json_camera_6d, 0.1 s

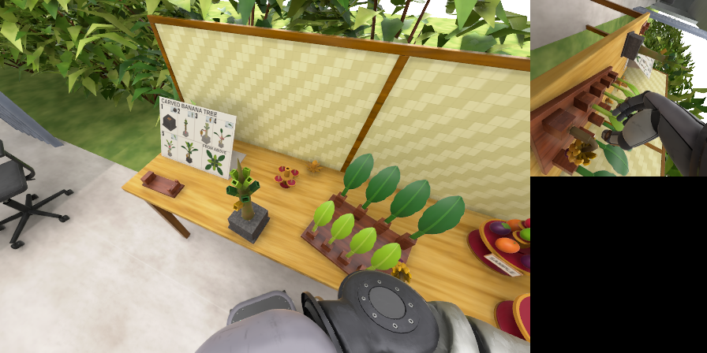R 358 354 503, 50 -26 83, -80 -50 33, 28, tips 13 19 104, 18 59 105, 4 59 105, -11 60 102. Base. Camera 743, 0 -62 -79
{"arm": {"position": [0.358, 0.354, 0.503], "rotation": [-0.326, 0.829, 0.455, -0.803, -0.497, 0.330], "gripper": 0.028, "thumb": [0.013, 0.019, 0.104], "index": [0.018, 0.059, 0.105], "middle": [0.004, 0.059, 0.105], "ring": [-0.011, 0.060, 0.102]}, "base": [0.000, 0.000, 0.000]}

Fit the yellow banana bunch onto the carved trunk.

{"arm": {"position": [0.376, 0.361, 0.512], "rotation": [-0.353, 0.831, 0.430, -0.746, -0.528, 0.406], "gripper": 0.027, "thumb": [0.013, 0.019, 0.104], "index": [0.018, 0.059, 0.105], "middle": [0.004, 0.060, 0.105], "ring": [-0.011, 0.060, 0.102]}, "base": [0.000, 0.000, 0.000]}
